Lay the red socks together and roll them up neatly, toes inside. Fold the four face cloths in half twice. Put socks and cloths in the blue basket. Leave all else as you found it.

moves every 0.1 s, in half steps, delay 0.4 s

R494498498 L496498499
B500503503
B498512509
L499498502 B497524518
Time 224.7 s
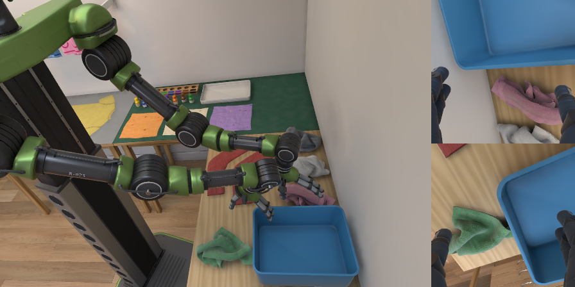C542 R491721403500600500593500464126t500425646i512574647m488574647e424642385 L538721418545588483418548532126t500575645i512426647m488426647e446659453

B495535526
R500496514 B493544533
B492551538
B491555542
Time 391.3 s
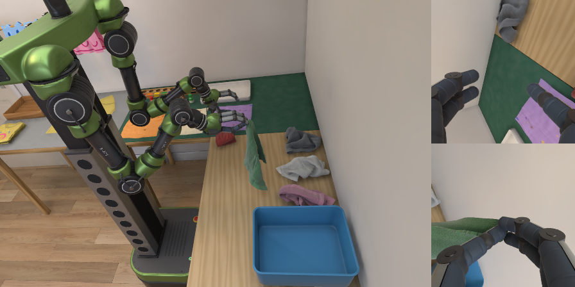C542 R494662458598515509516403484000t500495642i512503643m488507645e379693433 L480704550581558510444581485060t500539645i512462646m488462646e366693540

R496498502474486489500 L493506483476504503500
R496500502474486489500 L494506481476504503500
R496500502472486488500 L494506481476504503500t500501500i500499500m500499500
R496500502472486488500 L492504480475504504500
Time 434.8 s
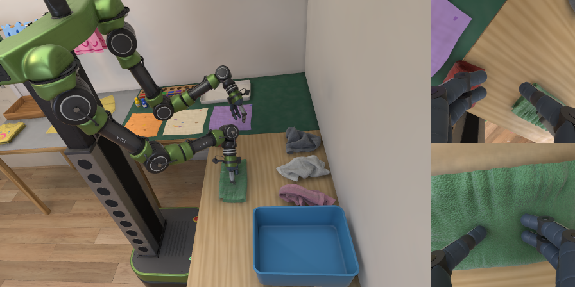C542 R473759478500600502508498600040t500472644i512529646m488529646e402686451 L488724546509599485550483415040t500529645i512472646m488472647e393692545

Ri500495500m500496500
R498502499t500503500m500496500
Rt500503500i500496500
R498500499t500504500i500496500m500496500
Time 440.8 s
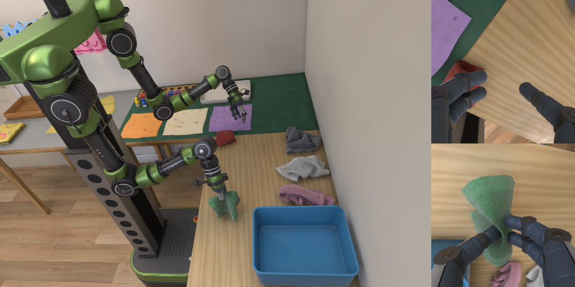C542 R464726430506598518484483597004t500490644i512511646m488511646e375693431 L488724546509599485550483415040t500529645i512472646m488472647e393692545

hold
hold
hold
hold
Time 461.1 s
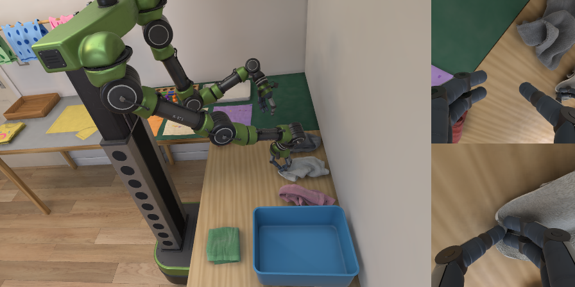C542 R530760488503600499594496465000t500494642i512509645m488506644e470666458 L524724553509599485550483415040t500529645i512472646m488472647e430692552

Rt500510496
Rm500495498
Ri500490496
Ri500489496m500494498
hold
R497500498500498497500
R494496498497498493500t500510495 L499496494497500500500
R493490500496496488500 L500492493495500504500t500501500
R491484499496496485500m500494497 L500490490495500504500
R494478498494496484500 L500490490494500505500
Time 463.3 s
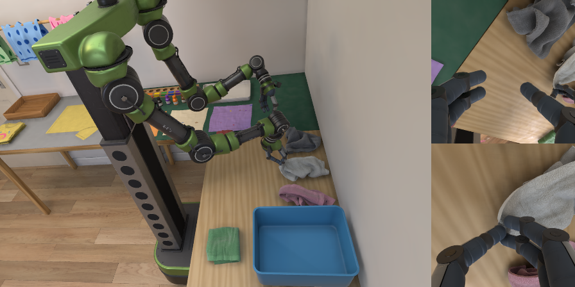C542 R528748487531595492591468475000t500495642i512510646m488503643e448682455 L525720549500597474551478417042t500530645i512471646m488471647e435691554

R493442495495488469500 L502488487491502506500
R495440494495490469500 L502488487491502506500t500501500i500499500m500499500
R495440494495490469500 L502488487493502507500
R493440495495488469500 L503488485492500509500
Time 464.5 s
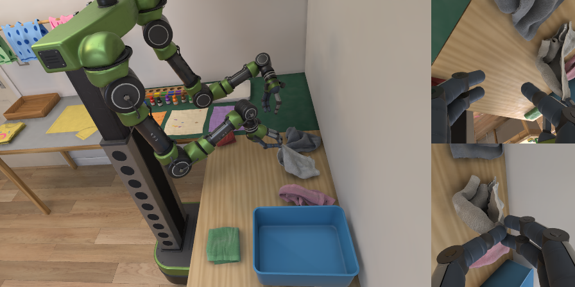C542 R527719485576565496565424494000t500495642i512510646m488503643e423692447 L527714542489590459554471421045t500531645i512470646m488469647e443689556

R492436487508496481500 L502488487491500506500
R490434486508496481500 L502488487491500506500t500501500i500499500m500499500
R490434486508496481500 L502488487491500506500
R491434484508498481500 L501490488493500507500
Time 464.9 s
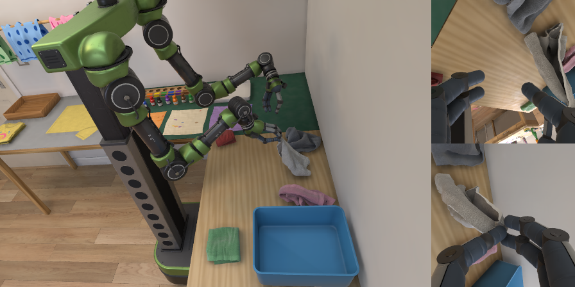C542 R526708484583556500556418491000t500496642i512510646m488503643e419692445 L528712540485587454554468422046t500532645i512469646m488469647e445688557

R491434484508498481500 L501490488493502507500
R490432483508498481500 L501490488492502504500m500499500
R490430483508498481500 L501490488492500504500
R491428482508498481500 L501490488492500504500
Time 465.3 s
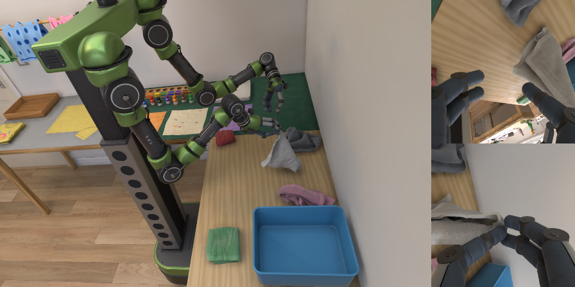C542 R525696482588547504547413488000t500496642i512510647m488503643e415693443 L528710538481584449556466424047t500533645i512468646m488469647e447687557

R489430480508498481500 L501490488494500505500
R489430480508496481500 L500490490494500505500t500501500i500499500
R489428480508496481500 L501492491494500505500
R490426479508498481500 L501492491495500504500
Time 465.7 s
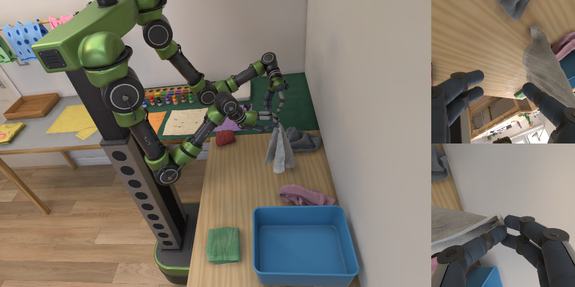C542 R524684479593537508537409484000t500496642i512510647m488503643e412693441 L529709536478581445556465425048t500533645i512468646m488468647e449687557

R489424478508498481500 L501492491495500504500
R491438482507498486500 L499494494496500502500
R494462488504498491500 L498496496
hold
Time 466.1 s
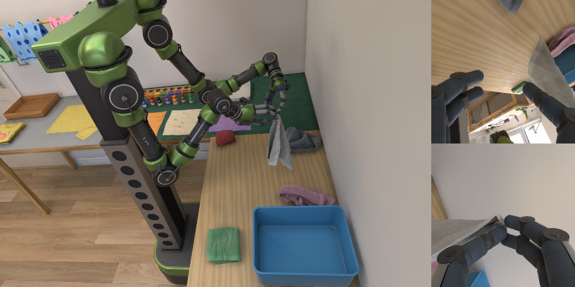C542 R523672476596526511528406480000t500496642i512510647m488503643e411693440 L529707534475578442557464427049t500533645i512468646m488468647e450686557

hold
R496498499501500498500
hold
hold
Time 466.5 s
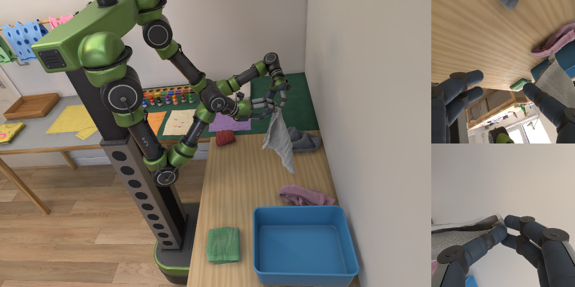C542 R522662473597518513521405477000t500496642i512510647m488503643e411693440 L529707533474576440558463427049t500534645i512468646m488468647e451686558

R498500499
hold
L498498499
hold
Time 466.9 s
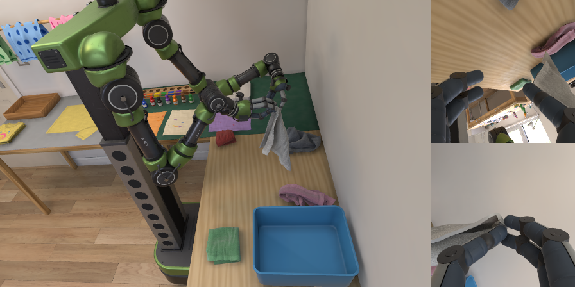C542 R521662473598517513520405476000t500496642i512510647m488503643e411693440 L529707533474576440558463427049t500534645i512468646m488468647e451686558

hold
hold
hold
hold
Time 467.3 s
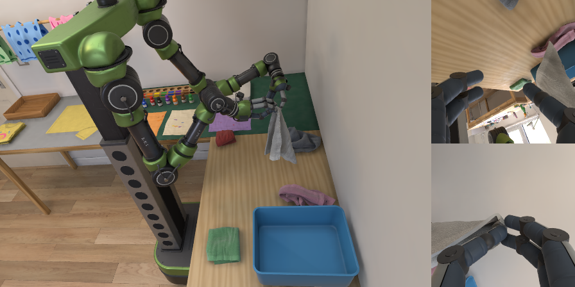C542 R522662473598517513520405476000t500496642i512510647m488503643e411693440 L530707533474576440558463427049t500534645i512468646m488468647e451686558

hold
hold
hold
hold
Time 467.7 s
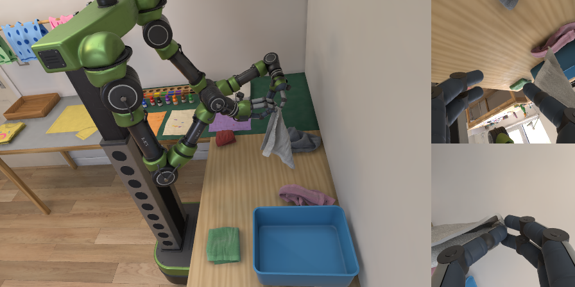C542 R522662473598517513520405476000t500496642i512510647m488503643e411693440 L530707533474576440558463427049t500534645i512468646m488468647e451686558

hold
hold
hold
hold
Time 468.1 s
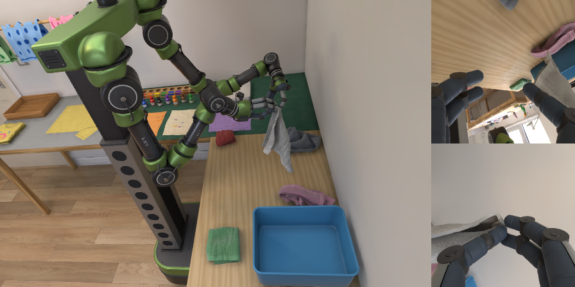C542 R522662473598517513520405476000t500496642i512510647m488503643e411693440 L530707533474576440558463427049t500534645i512468646m488468647e451686558

hold
hold
hold
hold
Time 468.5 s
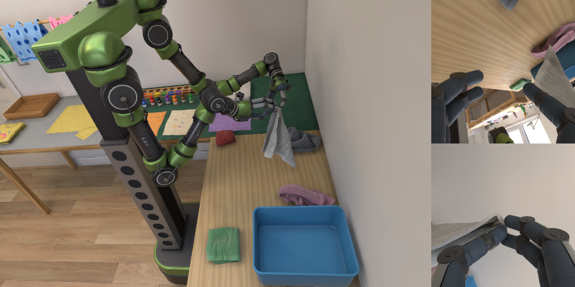C542 R522662473598517513520405476000t500496642i512510647m488503643e411693440 L530707533474576440558463427049t500534645i512468646m488468647e451686558

hold
hold
hold
hold
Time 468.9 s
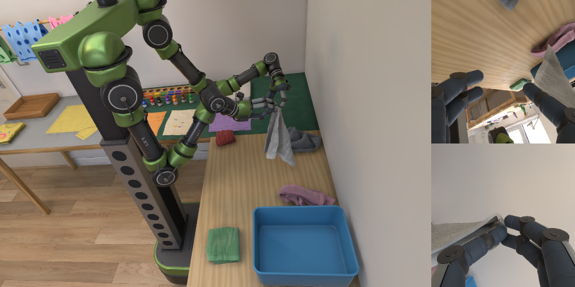C542 R522662473598517513520405476000t500496642i512510647m488503643e411693440 L530707533474576440558463427049t500534645i512468646m488468647e451686558

hold
hold
hold
hold
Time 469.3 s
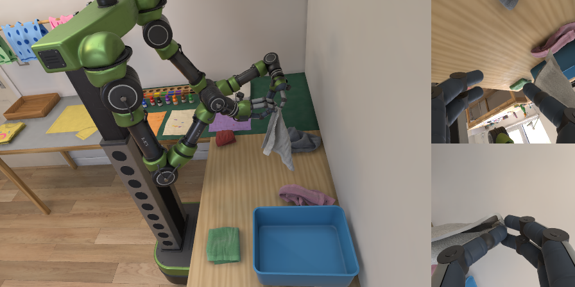C542 R522662473598517513520405476000t500496642i512510647m488503643e411693440 L530707533474576440558463427049t500534645i512468646m488468647e451686558

hold
hold
hold
hold
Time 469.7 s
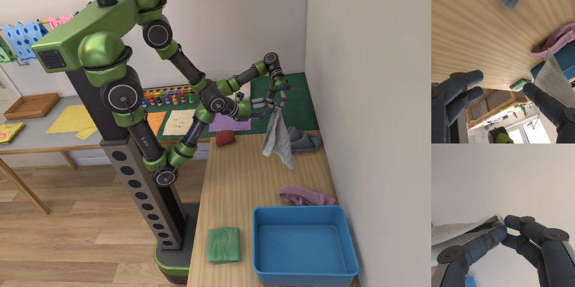C542 R522662473598517513520405476000t500496642i512510647m488503643e411693440 L530707533474576440558463427049t500534645i512468646m488468647e451686558

hold
hold
hold
hold
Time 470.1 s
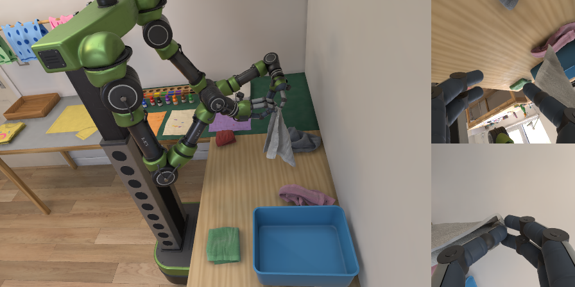C542 R522662473598517513520405476000t500496642i512510647m488503643e411693440 L530707533474576440558463427049t500534645i512468646m488468647e451686558

hold
hold
hold
hold
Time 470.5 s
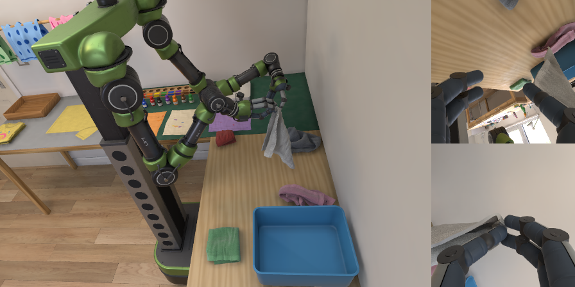C542 R522662473598517513520405476000t500496642i512510647m488503643e411693440 L530707533474576440558463427049t500534645i512468646m488468647e451686558

hold
hold
hold
hold
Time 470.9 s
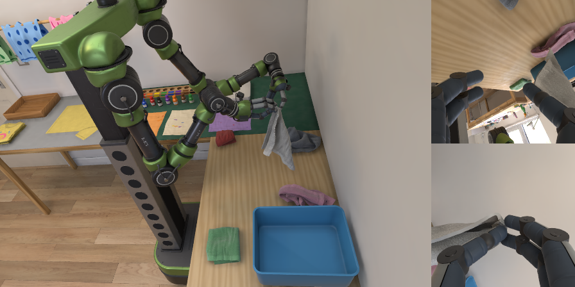C542 R522662473598517513520405476000t500496642i512510647m488503643e411693440 L530707533474576440558463427049t500534645i512468646m488468647e451686558

hold
hold
hold
hold
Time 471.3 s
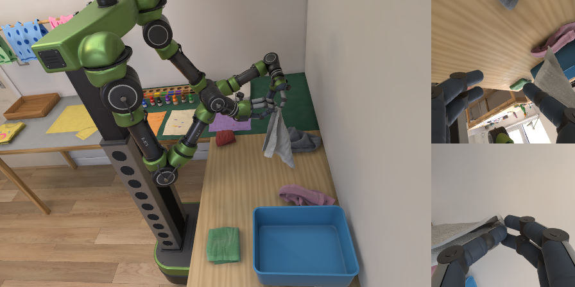C542 R522662473598517513520405476000t500496642i512510647m488503643e411693440 L530707533474576440558463427049t500534645i512468646m488468647e451686558

hold
hold
hold
hold
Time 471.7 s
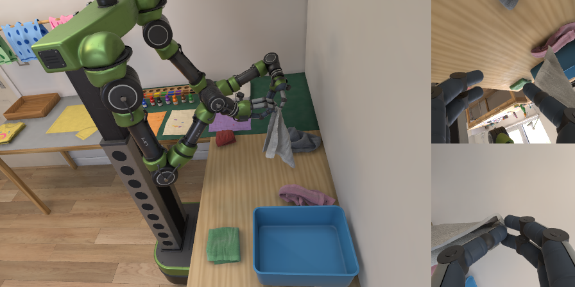C542 R522662473598517513520405476000t500496642i512510647m488503643e411693440 L530707533474576440558463427049t500534645i512468646m488468647e451686558

hold
hold
hold
hold
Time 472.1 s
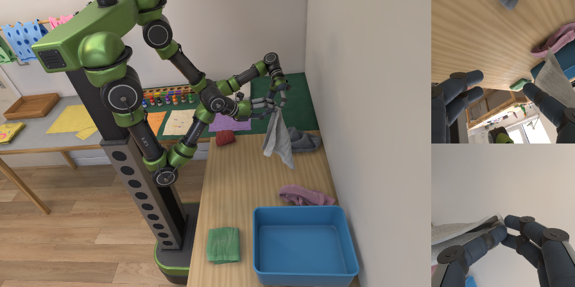C542 R522662473598517513520405476000t500496642i512510647m488503643e411693440 L530707533474576440558463427049t500534645i512468646m488468647e451686558

hold
hold
hold
hold
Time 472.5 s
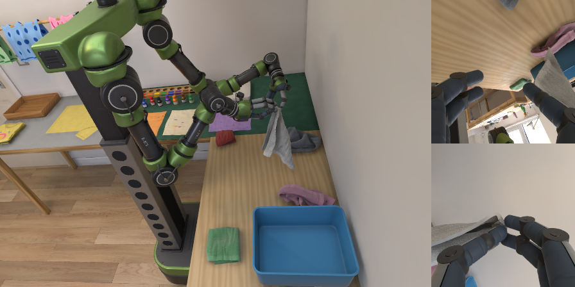C542 R522662473598517513520405476000t500496642i512510647m488503643e411693440 L530707533474576440558463427049t500534645i512468646m488468647e451686558

hold
L483502486506500499500
L469506474511500498500
L460508463517500497500
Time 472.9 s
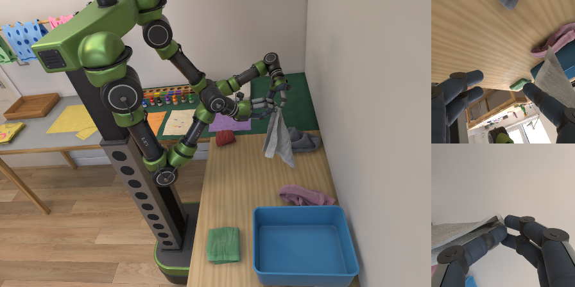C542 R522662473598517513520405476000t500496642i512510647m488503643e411693440 L530707533474576440558463427049t500534645i512468646m488468647e451686558

L458508459518500495500
L458506459521500495500
L458506459522500493500
L460506460523502492500
L461506458524502490500m500501500
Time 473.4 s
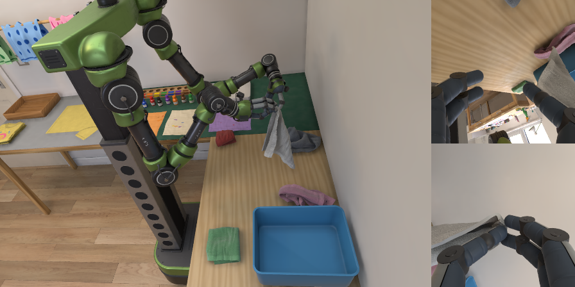C542 R522662473598517513520405476000t500496642i512510647m488503643e411693440 L526708530475579445558466426049t500534645i512468646m488468647e447688555

L464506458525502488500t500496500i500503500m500503500
L464504458525502486500t500500501i500500501m500501500
L465504459526504484500t500496500i500503500m500503500
L466502457526504479500t500501500i500501500m500499500
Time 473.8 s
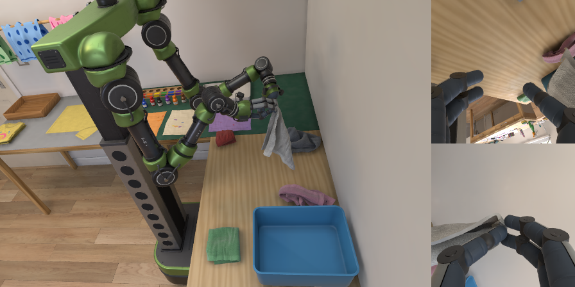C542 R522662473598517513520405476000t500496642i512510647m488503643e411693440 L519709523478587456556474422049t500534645i512468646m488468647e439690551

L468502458528506478500i500500499
L469502457526506477500t500501500i500499500m500499500
L471500458525508474500i500499500
L474500457525508471500i500500501
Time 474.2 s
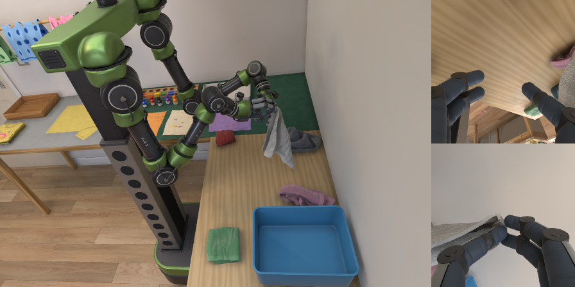C542 R522662473598517513520405476000t500496642i512510647m488503643e411693440 L513711516485594470553482417046t500532646i512469647m488470647e431692548

L476500457523508470500i500501500
L479500456522510469500t500499500i500501500m500501500
L481500457523512467500
L481500457521512466500
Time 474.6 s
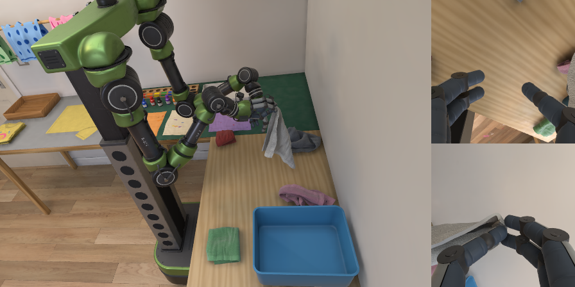C542 R522662473598517513520405476000t500496642i512510647m488503643e411693440 L509711509498599486548489413046t500532645i512469646m488469647e424693546

L483500459520514465500
R497498500 L483498459518514464500m500501500
L484496457516516463500t500499500i500501500
L483496459515516461500
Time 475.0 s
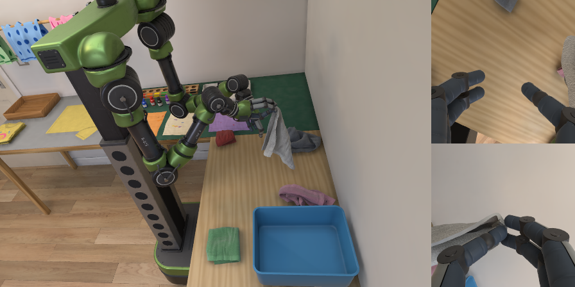C542 R522662473598517513520405476000t500496642i512510647m488503643e411693440 L505711502516599500541494409045t500532645i512469647m488470647e417694547

L484496457512518462500
L483496459512518462500m500501500
L485496458509518462500i500501500
L485496458508518464500
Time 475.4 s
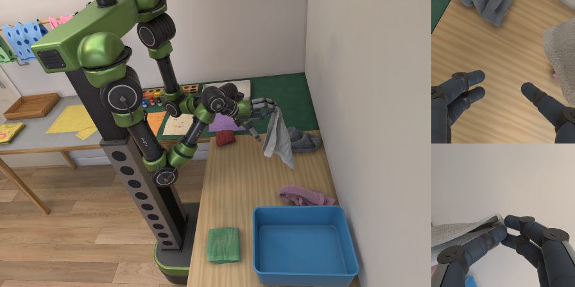C542 R522662473598517513520405476000t500496642i512510647m488503643e411693440 L503711495537592510532497405044t500531645i512469647m488470647e411693550

L487494459507518466500
L487492459507518466500t500499500m500501500
L488492458506518467500i500501500
L488494458505518469500
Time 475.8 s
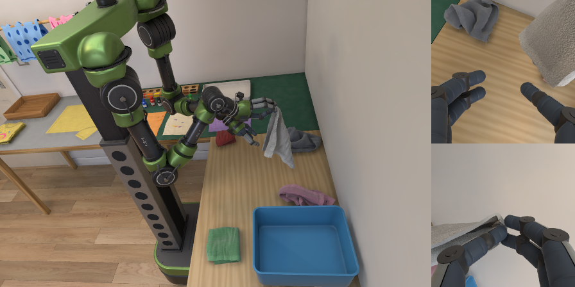C542 R522662473598517513520405476000t500496642i512510647m488503643e411693440 L501710487558580511522498402043t500531645i512470647m488471647e407693556

L490492459502518472500
L490490462503516475500
L494492474501510484500
hold
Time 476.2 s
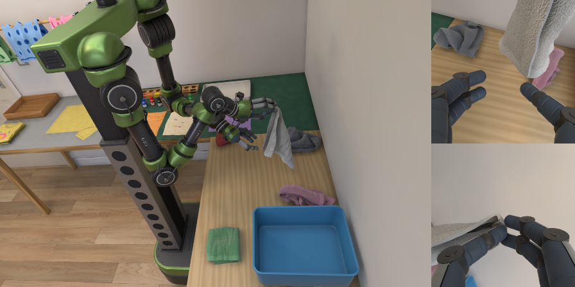C542 R522662473598517513520405476000t500496642i512510647m488503643e411693440 L500709480575566508511499401042t500530645i512471647m488472647e406692560

L498498496500502497500
hold
hold
hold
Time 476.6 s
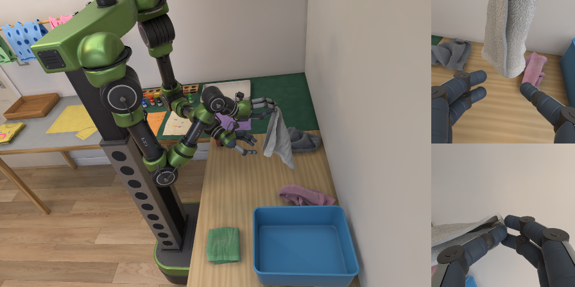C542 R522662473598517513520405476000t500496642i512510647m488503643e411693440 L499707473584554501502500400041t500530645i512471647m488472647e406692561

hold
L506500499t500498500i500501500m500502500
L514500500t500494499i500504499m500505499
L520500499t500497499i500502499m500502499
L522500500t500493498i500506499m500506499
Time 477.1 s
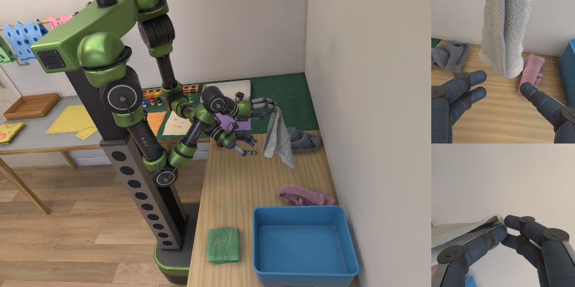C542 R522662473598517513520405476000t500496642i512510647m488503643e411693440 L499707472585553501501500400041t500530645i512471647m488472647e406692561

L520500499t500499500i500501500m500501500
L519500501t500495499i500504499m500504499
L519502501t500501501i500500501m500500501
L519502501t500496500i500503500m500503500
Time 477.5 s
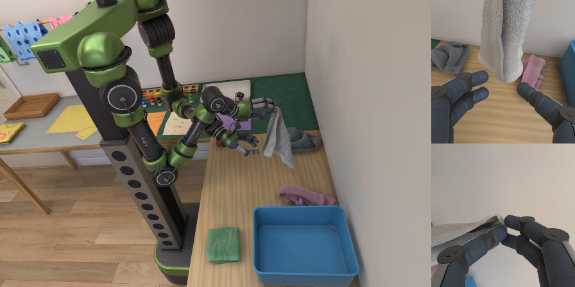C542 R522662473598517513520405476000t500496642i512510647m488503643e411693440 L502707472585553501501500400034t500526645i512474646m488475646e406692560

L519504501t500500501i500500501m500500501
L520506502t500495499i500504499m500504499
L519510501t500502501i500500501m500499501
L518512503t500501500i500499500m500499500
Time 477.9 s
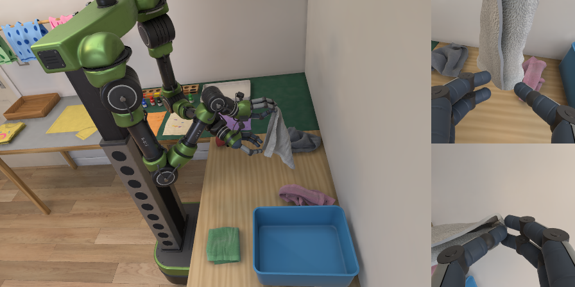C542 R522662473598517513520405476000t500496642i512510647m488503643e411693440 L506708472585553501501500400029t500523644i512477646m488478646e407693558

L515512503t500503501i500499501
L512508504t500498500i500503500m500503500
L508504503t500497499i500503499m500503499
Lt500490497i500508498m500508498
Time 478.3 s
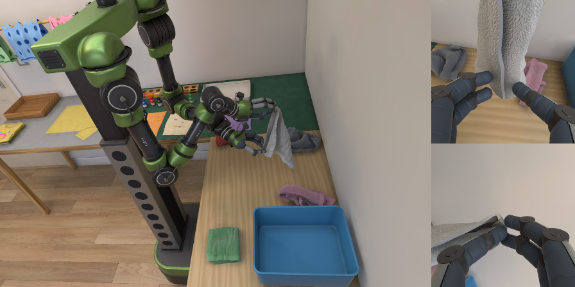C542 R522662473598517513520405476000t500496642i512510647m488503643e411693440 L509709473585553501501500400025t500521645i512478646m488479646e408693556

L500500503t500485494i500512496m500512496
L499500504
L501500506t500491497i500508498m500508498
L499498504t500495499i500505499m500505499
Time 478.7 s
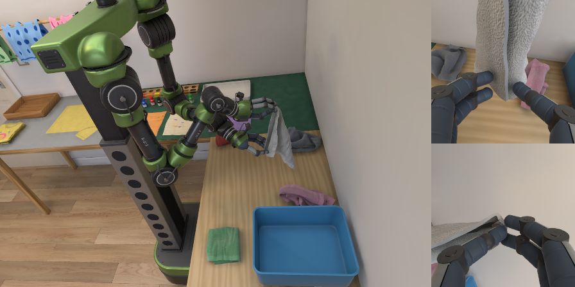C542 R522662473598517513520405476000t500496642i512510647m488503643e411693440 L512711473585553501501500400022t500520644i512480646m488481646e408693555

Lt500495499i500505499m500505499
Lt500494499i500506499m500506499
Lt500494498i500507498
Lt500493498m500506498
